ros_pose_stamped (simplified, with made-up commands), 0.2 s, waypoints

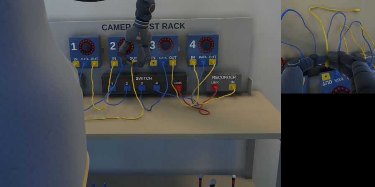R 892 -326 983, 18 24 -95, 12 96 26, 2, tips 0 -15 159, 15 7 161, -15 12 161. Camera -500 -284 1294, 95 -5 -30, -6 -100 -3
pose: {position: {x: 0.8921, y: -0.3260, z: 0.9826}, orientation: {x: 0.071, y: 0.986, z: 0.126, w: 0.084}}
gripper: {position: 0.0023}
thumb: {thumb_x: 0.0000, thumb_y: -0.0153, thumb_z: 0.1595}
index: {index_x: 0.0152, index_y: 0.0069, index_z: 0.1607}
middle: {middle_x: -0.0152, middle_y: 0.0121, middle_z: 0.1612}

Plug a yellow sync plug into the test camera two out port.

pose: {position: {x: 0.9201, y: -0.3294, z: 0.9735}, orientation: {x: 0.070, y: 0.986, z: 0.124, w: 0.088}}
gripper: {position: 0.0000}
thumb: {thumb_x: 0.0000, thumb_y: 0.0017, thumb_z: 0.1485}
index: {index_x: 0.0152, index_y: -0.0061, index_z: 0.1527}
middle: {middle_x: -0.0152, middle_y: -0.0029, middle_z: 0.1522}
